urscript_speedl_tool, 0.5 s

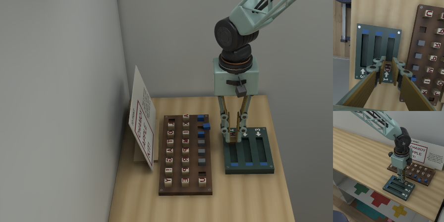R 145 898 1065, 0 100 -1, -100 0 4, 19. Base. Camera 1850, -4 60 80, 100 6 0

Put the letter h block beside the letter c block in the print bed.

speedl(in_tool([0.000, 0.000, 0.008, 0.00, 0.00, 0.00]), a=5)
rq_move(239)
set_base([0.000, 0.000, 0.000])
